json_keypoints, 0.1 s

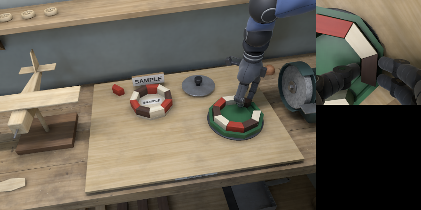R 647 -298 77, 4 -1 -100, 60 -80 3, 27, tips 0 -24 177, 15 25 178, -15 25 178. Base. Camera 60 167 737, 70 -17 -69, -31 -95 -8
{"arm": {"points": [643.1, -296.1, 196.6, 633.4, -278.7, 76.0, 661.5, -316.3, 77.4], "thumb": [0.0, -24.4, 176.9], "index": [15.2, 24.7, 178.5], "middle": [-15.2, 25.4, 178.3]}, "base": [0.0, 0.0, 0.000]}

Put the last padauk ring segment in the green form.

{"arm": {"points": [649.3, -284.2, 224.7, 636.4, -260.8, 103.6, 673.5, -311.0, 106.1], "thumb": [0.0, -33.4, 176.9], "index": [15.2, 31.4, 178.5], "middle": [-15.2, 31.1, 178.3]}}
